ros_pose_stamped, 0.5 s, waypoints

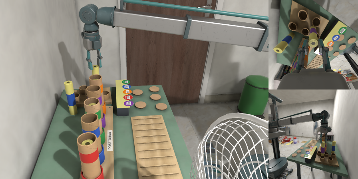R 1018 -201 185, 0 0 -100, -87 -50 0, 31. Base. Camera 923 722 599, -8 -85 -51, -100 9 0
pose: {position: {x: 1.0178, y: -0.2015, z: 0.1846}, orientation: {x: 0.866, y: -0.500, z: 0.000, w: 0.000}}
gripper: {position: 0.0314}
base: {forward: 0.0000, left: 0.0000, turn_left: 0.000}

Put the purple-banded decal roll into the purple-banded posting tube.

pose: {position: {x: 1.0171, y: -0.1826, z: 0.3131}, orientation: {x: 0.866, y: -0.500, z: 0.000, w: 0.000}}
gripper: {position: 0.0300}
base: {forward: -0.0002, left: 0.0000, turn_left: 0.000}
